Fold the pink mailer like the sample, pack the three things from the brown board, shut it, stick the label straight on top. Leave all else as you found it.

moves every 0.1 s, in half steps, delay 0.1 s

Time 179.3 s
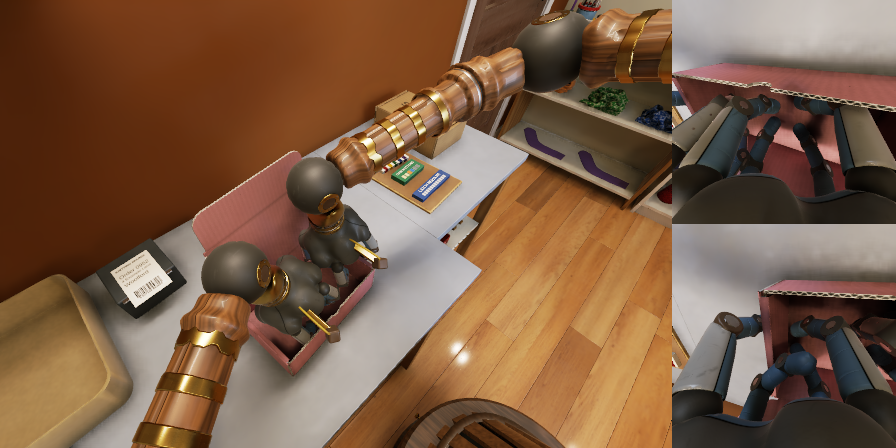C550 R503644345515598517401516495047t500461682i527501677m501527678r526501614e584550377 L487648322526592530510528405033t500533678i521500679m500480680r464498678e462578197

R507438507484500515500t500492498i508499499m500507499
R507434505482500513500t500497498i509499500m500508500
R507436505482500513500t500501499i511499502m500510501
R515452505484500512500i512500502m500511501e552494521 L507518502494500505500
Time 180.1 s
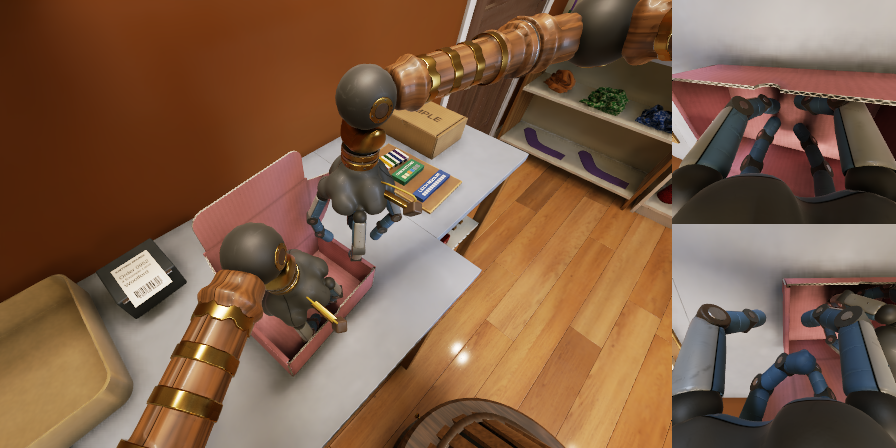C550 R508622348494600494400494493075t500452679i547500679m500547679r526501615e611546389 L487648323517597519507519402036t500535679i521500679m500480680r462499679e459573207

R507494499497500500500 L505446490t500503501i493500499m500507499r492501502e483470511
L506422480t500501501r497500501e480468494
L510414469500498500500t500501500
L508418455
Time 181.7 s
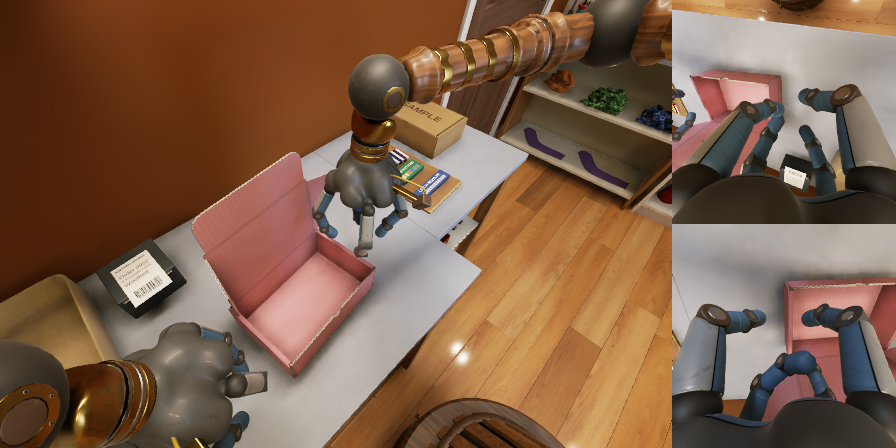C550 R509621348493599492400493494076t500452679i547500679m500547679r526501615e612546389 L465614276523594527510525404035t500542681i513500679m500487679r451501683e461559154

hold
hold
hold
R504498499
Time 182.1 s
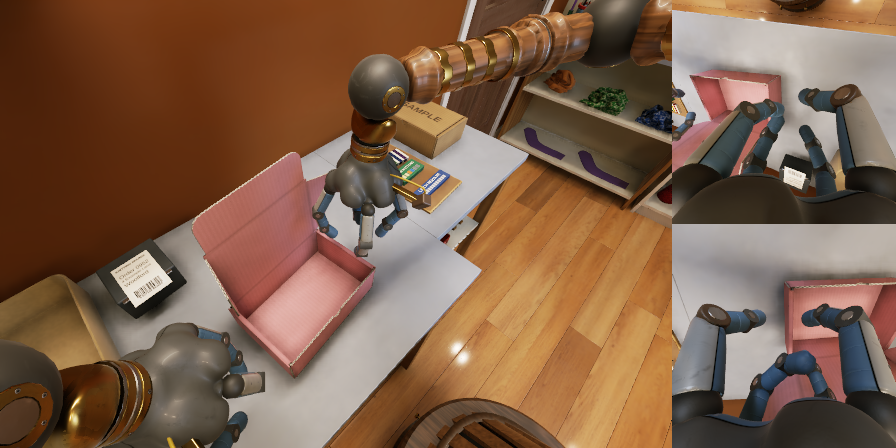C550 R509621348493599492400493494076t500452679i547500679m500547679r526501615e612546389 L465614276523594526510525404035t500542681i513500679m500487679r451501683e461559154

hold
hold
hold
R534500528t500499500i502500500m500502500r464500548
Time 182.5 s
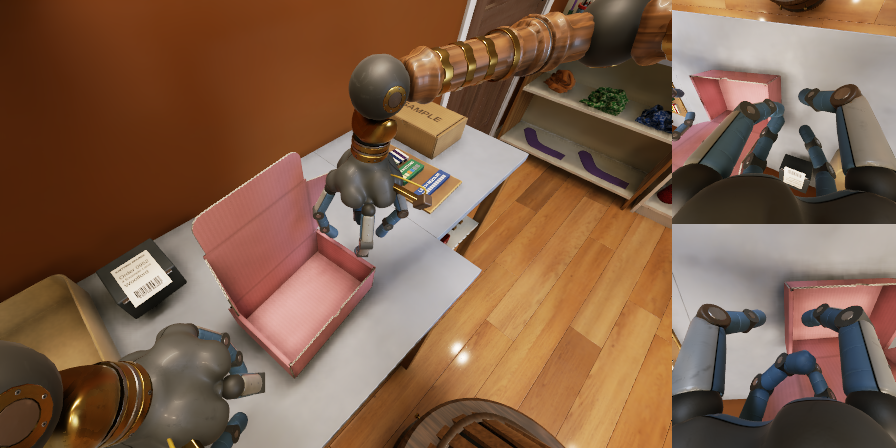C550 R509621348493599492400493494076t500452679i547500679m500547679r526501615e612546389 L465614276523594526510524404035t500542681i513500679m500487679r451501683e461559154

R566502557501502499500t500498500i503500500m500503500r434499562e569490516
R579502568503502497500r430499555
R578502567503502497500
R575502567503502497500r475499507
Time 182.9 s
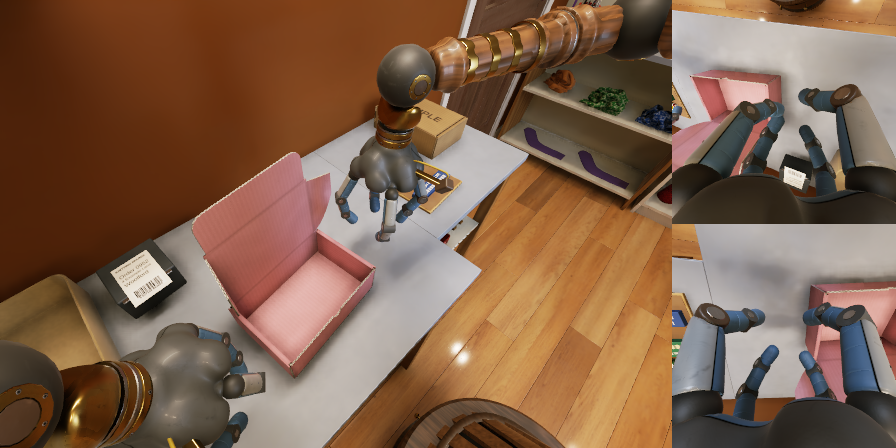C550 R523622359494600494400494494080t500450679i549500679m500550679r466500675e625545392 L465614276523594526510525404035t500542681i513500679m500487679r451501683e461559154

R575502567503502497500e575486505
R574502565503502497500e571482503
R574502565503502497500r498500500e569488499
R575502564503500497500e567488496
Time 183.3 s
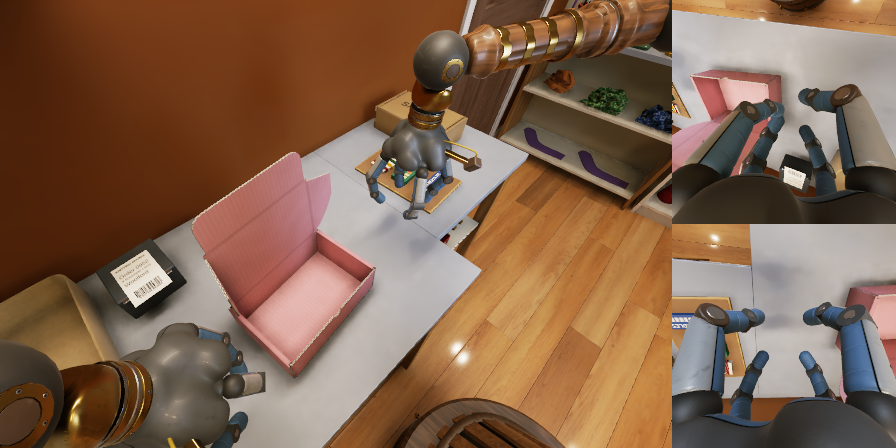C550 R539622374496600496400495496081t500450679i550500679m500550679r451500679e643542393 L465614276523594526510525404035t500542681i513500679m500487679r451501683e461559154

R575502564503500497500e563486494 L501498499
R574504565503502497500e558486493
R572510564503502497500e554488491
R570520561503502497500e551494488
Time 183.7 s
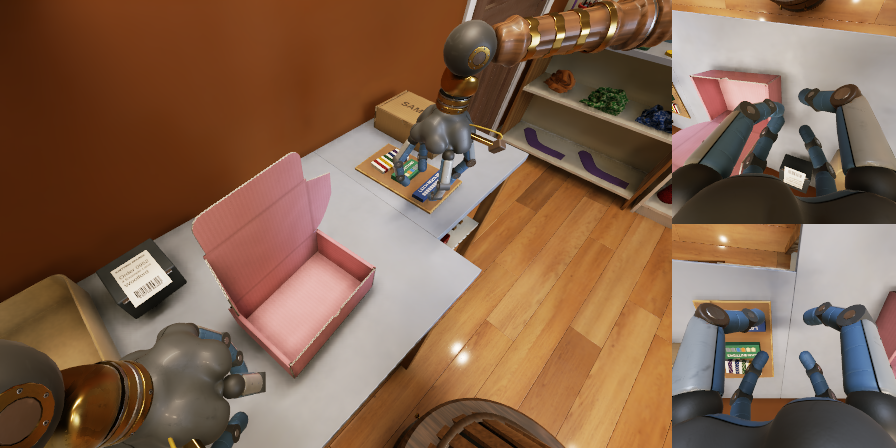C550 R555624389497600498400497496081t500450679i550500679m500550679r450500679e659539391 L465614276523594526510524404035t500542681i513500679m500487679r451501683e461559154

R568530559503502497500e544502486
R566540557504502496500e539506486
R560542553e529510487
R537528531
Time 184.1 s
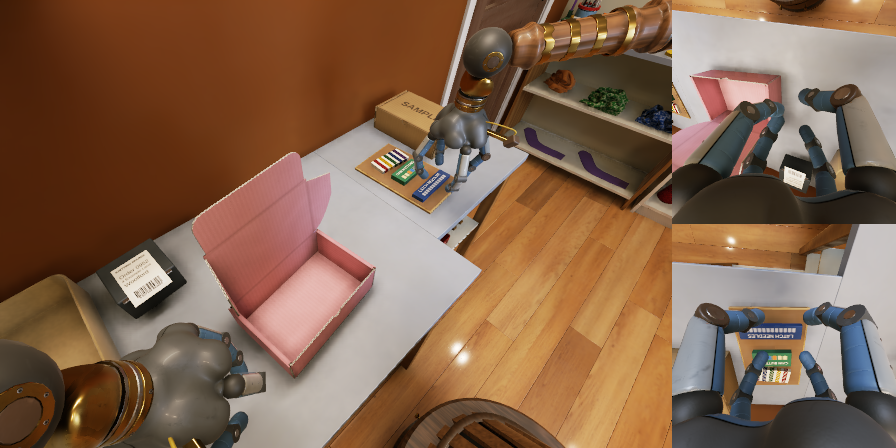C550 R570631402499600499400499497081t500450679i550500679m500550679r450500679e671539388 L465614276523594526510524404035t500542681i513500679m500487679r451501683e461559154

R512508508501502499500
hold
hold
hold
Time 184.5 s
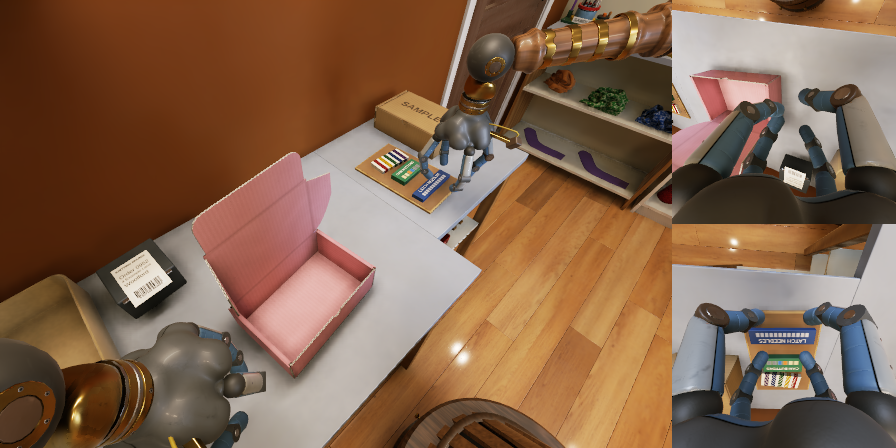C550 R573634405500600500400500498081t500450679i550500679m500550679r450500679e673540386 L465614276523594526510524404035t500542681i513500679m500487679r451501683e461559155

hold
hold
R499498499
hold
hold
